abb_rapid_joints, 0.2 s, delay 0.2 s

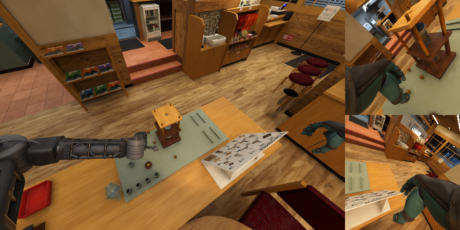R joints 79 84 -66 107 74 -70 31, 536 -458 411, 0 0 -100, 99 -11 0, 62, tips 15 8 125, 23 85 126, 6 85 126, -10 41 66. L joints 79 57 -106 122 33 -80 98, 478 241 172, -3 7 -100, -93 -36 0, 35, tips 15 -22 124, 23 -72 126, 6 -72 125, -10 -40 66. Torso joints 497. Head 13 52. Camera 234 16 815, 61 13 -78, 22 -98 0
T_ROB_R: MoveAbsJ [78.9,83.9,-66.5,106.9,74.4,-70.2,30.5], vmax, fine, tool0;
T_ROB_R: g_MoveTo 62.0;
T_ROB_R: Set_thumb [14.8,8.2,124.6];
T_ROB_R: Set_index [23.5,85.1,125.9];
T_ROB_R: Set_middle [6.2,85.2,125.7];
T_ROB_R: Set_ring [-9.9,40.5,65.8];
T_ROB_L: MoveAbsJ [78.8,56.8,-105.8,122.4,33.1,-80.1,98.4], vmax, fine, tool0;
T_ROB_L: g_MoveTo 35.4;
T_ROB_L: Set_thumb [14.9,-21.6,124.2];
T_ROB_L: Set_index [23.3,-72.1,125.9];
T_ROB_L: Set_middle [6.1,-71.8,125.3];
T_ROB_L: Set_ring [-9.5,-40.4,66.2];
Set_torso [497.1];
Set_head [12.6,51.6];

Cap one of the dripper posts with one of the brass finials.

T_ROB_R: g_MoveTo 61.9;
T_ROB_R: Set_thumb [14.8,8.5,124.6];
T_ROB_R: Set_index [23.4,85.3,125.9];
T_ROB_R: Set_middle [6.2,85.4,125.7];
T_ROB_R: Set_ring [-9.9,40.5,65.9];
T_ROB_L: MoveAbsJ [72.6,57.4,-109.2,111.1,26.7,-70.8,101.2], vmax, fine, tool0;
T_ROB_L: Set_thumb [14.7,-21.3,124.7];
T_ROB_L: Set_index [23.3,-72.3,125.9];
T_ROB_L: Set_middle [6.0,-72.0,125.4];
T_ROB_L: Set_ring [-9.5,-40.4,66.3];
Set_head [12.4,51.7];
